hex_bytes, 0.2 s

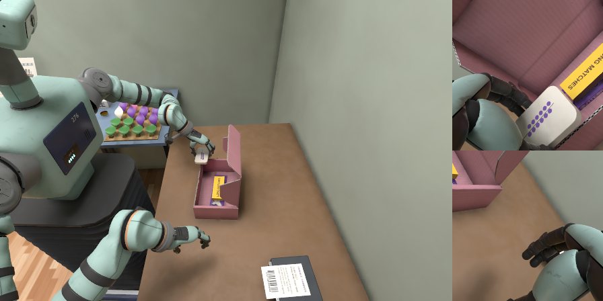R -105 588 252, 0 100 0, 95 0 31, 54, tips 13 6 105, 17 72 106, 3 73 106. L -104 601 626, 0 100 0, -100 0 4, 45, tips 13 -12 105, 18 -69 105, 4 -70 105. Base. Camera 725, -1 68 73, 100 1 0

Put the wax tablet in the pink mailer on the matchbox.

80080080080080080053E8008008008008008008008008009A87D47FC7FE7F87F6A01800800800800800800800800800800800800
